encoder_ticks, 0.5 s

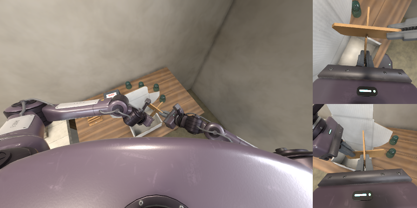R joints -12 52 -38 131 -13 -27 -148, 358 -31 206, 51 64 -57, 78 -63 0, 4. L joints 51 45 -88 125 -53 -49 -73, 348 46 160, 33 -27 -90, -63 -78 0, 4. Torso joints 858. Base. Head 0 62. Camera 118 0 769, 47 0 -88, 0 -100 0
1910,2637,1611,3539,1900,1737,369,4,2631,2564,1048,3473,1445,1491,1218,4,858,0,0,2048,2049,2753

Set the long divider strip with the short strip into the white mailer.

1903,2617,1588,3488,1929,1771,325,0,2631,2564,1048,3473,1445,1491,1218,0,858,0,0,2048,2050,2753
